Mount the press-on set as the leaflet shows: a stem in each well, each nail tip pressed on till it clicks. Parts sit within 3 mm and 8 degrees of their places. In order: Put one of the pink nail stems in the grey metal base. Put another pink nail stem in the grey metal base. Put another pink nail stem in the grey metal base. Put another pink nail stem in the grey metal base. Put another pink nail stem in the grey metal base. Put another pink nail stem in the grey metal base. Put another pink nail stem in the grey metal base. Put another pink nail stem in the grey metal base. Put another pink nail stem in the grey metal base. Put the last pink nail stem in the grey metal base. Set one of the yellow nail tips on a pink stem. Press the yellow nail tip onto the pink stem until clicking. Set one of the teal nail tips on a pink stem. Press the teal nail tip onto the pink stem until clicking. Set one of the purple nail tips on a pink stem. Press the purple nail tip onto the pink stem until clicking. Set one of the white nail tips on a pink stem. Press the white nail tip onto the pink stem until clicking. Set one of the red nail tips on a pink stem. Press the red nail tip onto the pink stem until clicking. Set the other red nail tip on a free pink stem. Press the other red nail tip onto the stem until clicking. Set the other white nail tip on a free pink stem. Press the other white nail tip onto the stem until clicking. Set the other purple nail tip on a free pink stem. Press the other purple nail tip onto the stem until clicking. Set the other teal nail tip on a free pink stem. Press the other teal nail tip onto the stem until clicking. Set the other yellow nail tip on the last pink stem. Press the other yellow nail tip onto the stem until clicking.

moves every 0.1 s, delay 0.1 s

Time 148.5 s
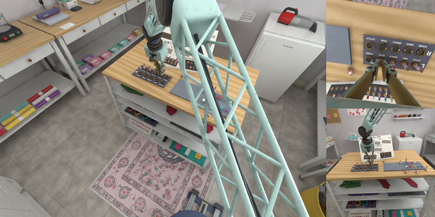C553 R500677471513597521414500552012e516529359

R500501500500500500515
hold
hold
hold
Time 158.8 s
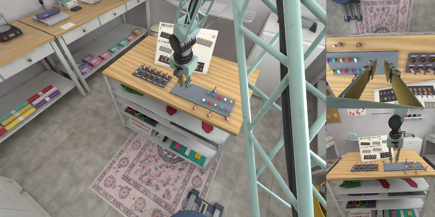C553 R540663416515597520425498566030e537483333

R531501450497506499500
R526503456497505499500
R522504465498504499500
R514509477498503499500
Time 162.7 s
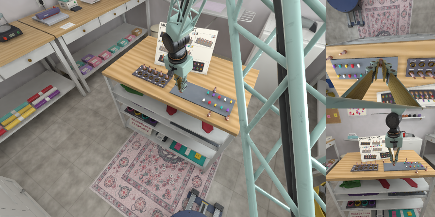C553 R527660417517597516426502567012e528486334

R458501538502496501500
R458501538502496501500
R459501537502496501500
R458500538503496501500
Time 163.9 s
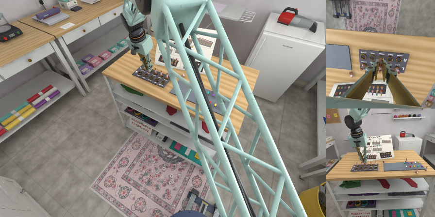C553 R475660463514597518417502556012e501525352

R462510534503496500500
R472520526
R483527517503498501500
R494526508
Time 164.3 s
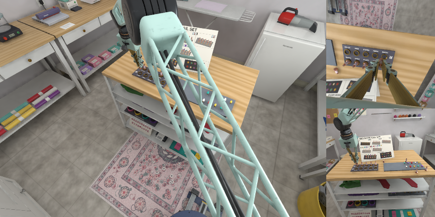C553 R462664475514597518415502552012e495542357

R499518503
R500508501
R501504500
hold
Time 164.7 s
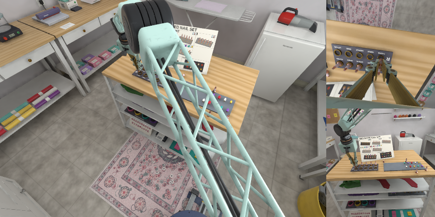C553 R460672477512597521414500551012e494547358

hold
hold
R501505500
R501509499
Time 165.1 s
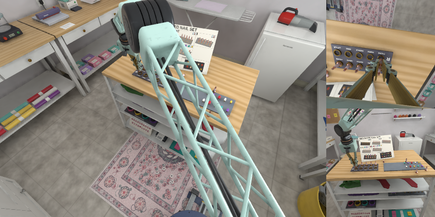C553 R460672477512597521414500551012e494547358

R501512499
R500510500
R500508500
R500507500
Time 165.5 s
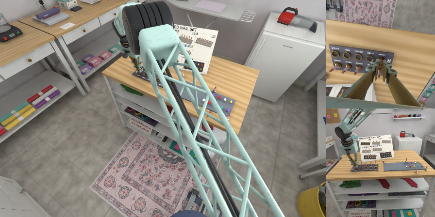C553 R461676477512597521414500551012e493549359

hold
R500501500
hold
hold
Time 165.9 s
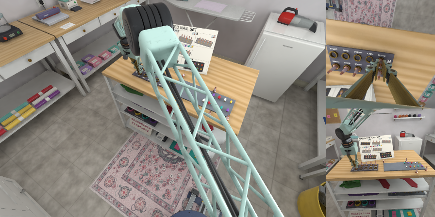C553 R461677477512597521414500551012e493550359

R500501500500500500515
hold
hold
hold
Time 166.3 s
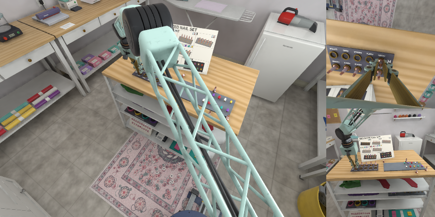C553 R461678477512597521414500551027e493550359

hold
hold
R503483499
R507467497500500500503
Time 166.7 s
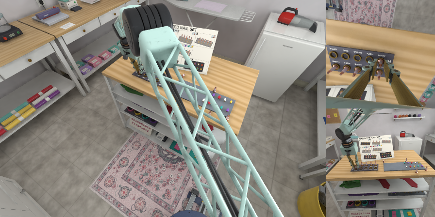C553 R461678476512597521414500551027e493550359

R521459492
R536469487
R548484483
R553492481
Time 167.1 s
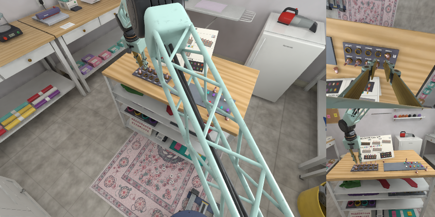C553 R471664473512597522414499551030e499534355

R554499481
R554500481
R554499480
R555500480
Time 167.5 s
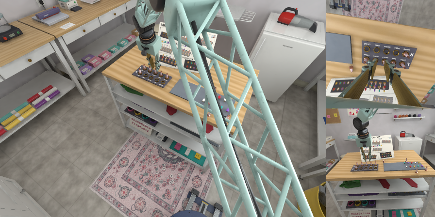C553 R493663465512597523414498551030e511518352

R555500480
R555500481
R554500481
R554500481
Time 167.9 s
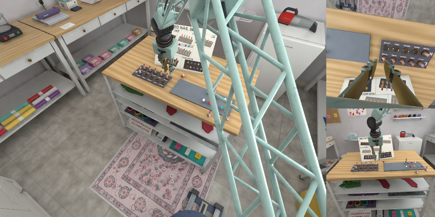C553 R516663457511597522414498551030e524507349

R554500480
R554500481
R554499480
R554500481
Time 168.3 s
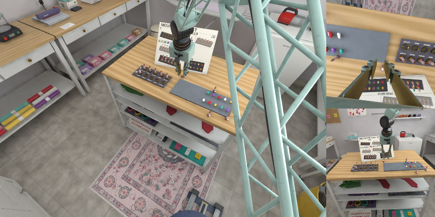C553 R538663449511597522414499551030e537500346

R555500480
R554500481
R554499481
R554499481
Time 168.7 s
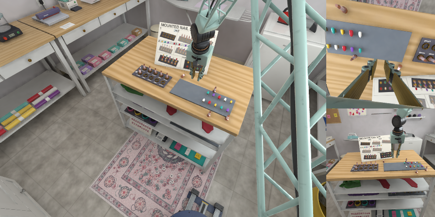C553 R561663441511597522414499551030e551494343

R554501480
R552501481
R545501484
R536503487
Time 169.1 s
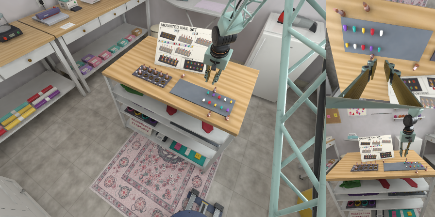C553 R583663433511597522414499551030e565490340

R522508492
R511511496
R503509499
hold
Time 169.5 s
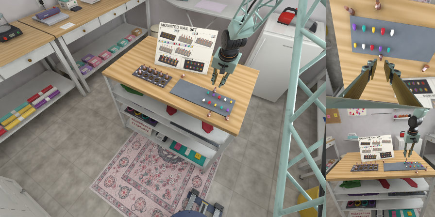C553 R591666430512597521414499551030e572491340

hold
hold
hold
hold
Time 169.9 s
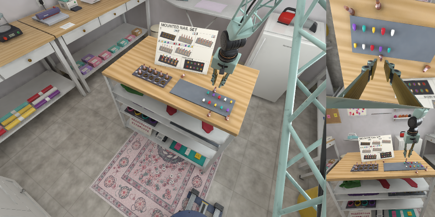C553 R591667430512597521414500551030e571491340

R500509501
R500519502
R500525501
R499522500
R500516500
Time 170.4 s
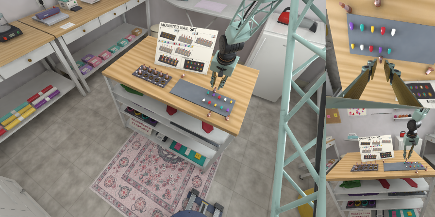C553 R591673430512597520414500551030e572495343

R500511500
R500506499
hold
hold
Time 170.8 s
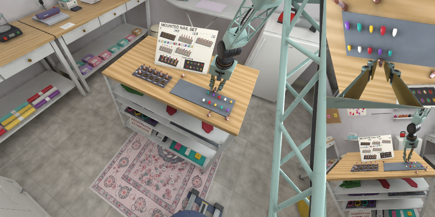C553 R591678430512597521414500552030e572499346

R500500500500500500470
hold
hold
hold
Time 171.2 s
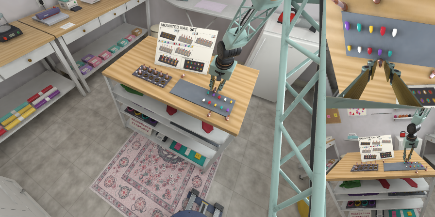C553 R591678430512597521414500551027e572499346

hold
hold
hold
hold
R500483501
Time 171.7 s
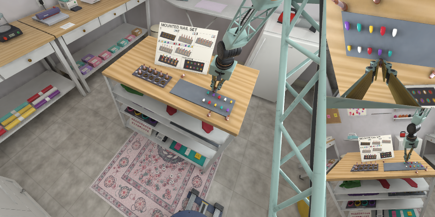C553 R591678430512597521414500551012e572499346

R497466502
R485456504
R472462509
R459477514
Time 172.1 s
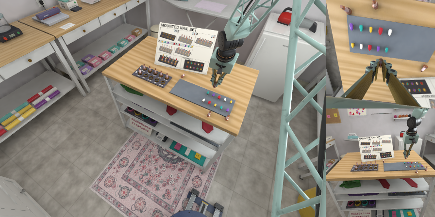C553 R585663432512597522414499551012e568490339

R451489517
R447500518
R446501518
R446500518
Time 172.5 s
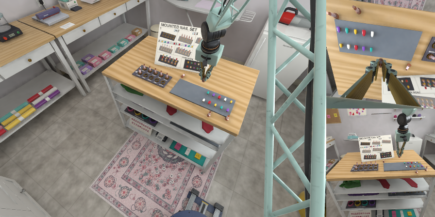C553 R567660438513597520415501552012e558491341

R446500518
R447501518
R446501517
R447500518
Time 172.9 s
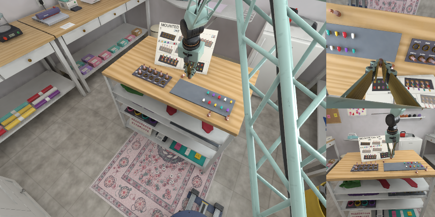C553 R545660445513597520414501552012e544495344

R447500518
R447501518
R447500518
R447500518
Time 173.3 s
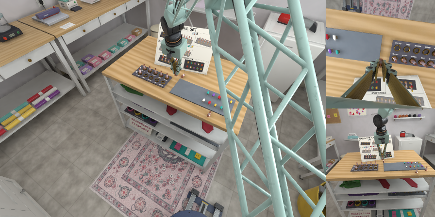C553 R523660453513597520414501552012e531502347

R447500518
R447500517
R446500517
R447501518
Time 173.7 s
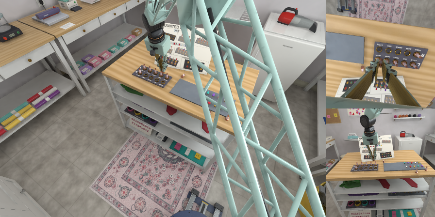C553 R501660460513597520415501552012e518510350

R448502518
R448505518
R452509517
R464519512
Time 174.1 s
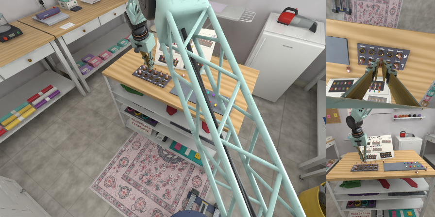C553 R479661467513597519414501552012e506522353

R479526507
R491525504
R498518502
R501509500
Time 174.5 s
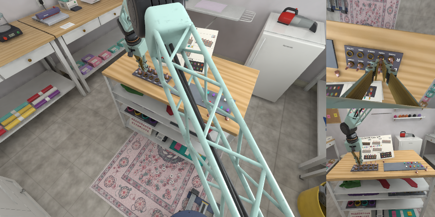C553 R471670470513597520414501552012e499534355

hold
hold
hold
hold
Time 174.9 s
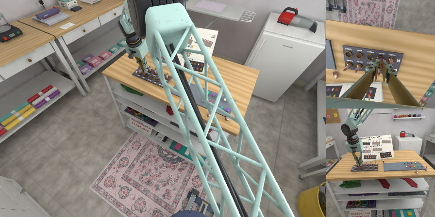C553 R471672470512597521414500551012e499534356

hold
R501505500
R501510500
R501513500
R500510500
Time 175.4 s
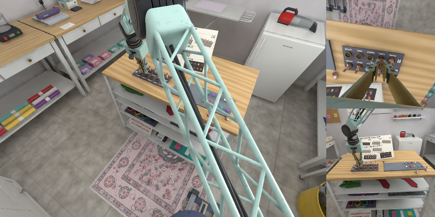C553 R471674470512597521414500551012e499535356

R500508500
R500507500
hold
hold
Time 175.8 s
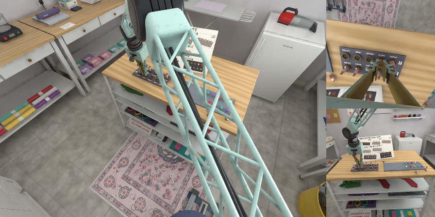C553 R471677470512597521414500551012e499537357

hold
R500501500500500500515
hold
hold
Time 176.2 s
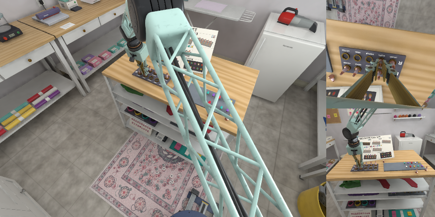C553 R471678470512597521414500551017e499537357

hold
hold
hold
R501484498
R505467495500500500503
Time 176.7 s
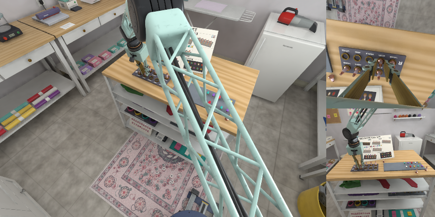C553 R471678470512597521414500551027e499537357

R516459486
R528468477498500500500
R537483469
R541492464497500501500
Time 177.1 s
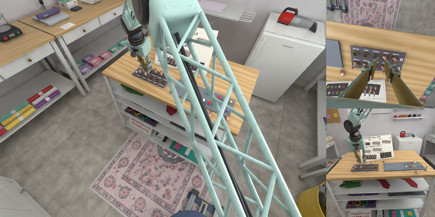C553 R477665465512597522414499551030e503522352

R543499462
R544500463497501501500
R543500463496501500500
R544500463
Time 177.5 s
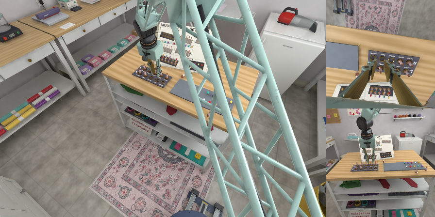C553 R494663450510597521414498551030e514506345

R543501463496500500500
R543500462
R543500463496501500500
R543500463496501500500
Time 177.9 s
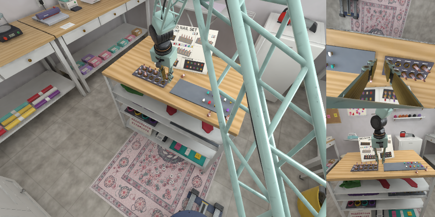C553 R512663434509598519414498551030e524494340

R544501463496500500500
R544500463496500500500
R543500463
R543500464497501500500
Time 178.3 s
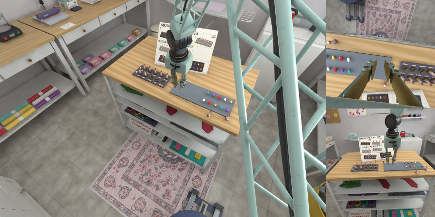C553 R530663419508598517414499551030e535486335

R543501463497501500500
R543500463496500500500
R543500463496500500500
R543500464
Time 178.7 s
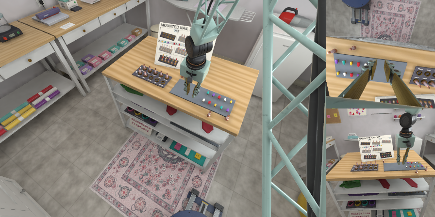C553 R548663404507599515414499551030e547479330

R543501463497501500500
R540501465
R536502470497500500500
R529504476
